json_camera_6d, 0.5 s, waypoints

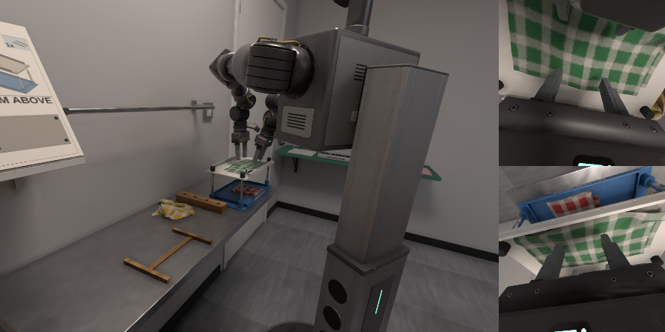R 41 -34 1189, -33 86 38, -42 23 -88, 61. L -38 -49 1219, 4 97 23, -42 22 -88, 61. Base. Camera 487, 7 -96 -28
{"right": {"position": [0.041, -0.034, 1.189], "rotation": [0.844, 0.451, -0.291, -0.423, 0.228, -0.877], "gripper": 0.061}, "left": {"position": [-0.038, -0.049, 1.219], "rotation": [0.906, 0.059, -0.418, -0.420, 0.223, -0.880], "gripper": 0.061}, "base": [0.000, 0.000, 0.000]}

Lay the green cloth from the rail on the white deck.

{"right": {"position": [0.040, -0.008, 1.197], "rotation": [0.843, 0.450, -0.294, -0.422, 0.216, -0.880], "gripper": 0.061}, "left": {"position": [-0.040, -0.020, 1.226], "rotation": [0.904, 0.060, -0.424, -0.426, 0.221, -0.877], "gripper": 0.061}, "base": [0.000, 0.000, -0.001]}
